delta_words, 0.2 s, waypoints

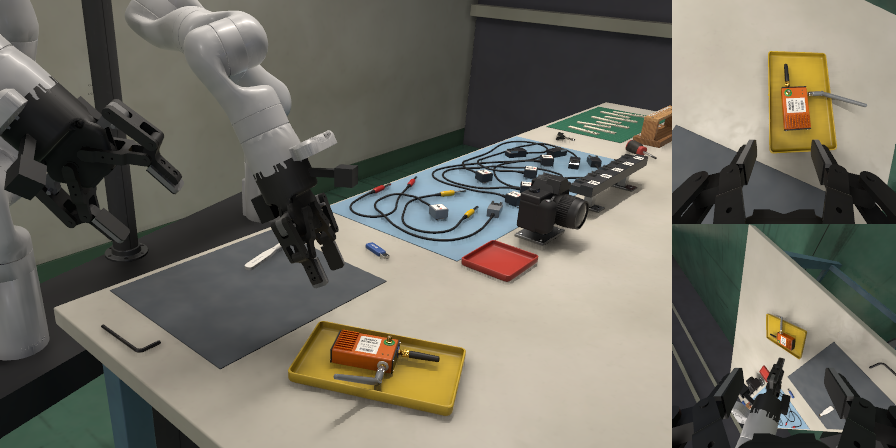R -194 261 625, 69 72 4, -72 68 15, 85. L -7 405 782, 43 87 -25, -34 -10 -94, 60. Camera 520, 1 41 91, 100 -2 0

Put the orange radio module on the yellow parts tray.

R right 0 tipaway 0 L left 12 up 23 away 23 tipnear 3 cw 2 tipleft 1
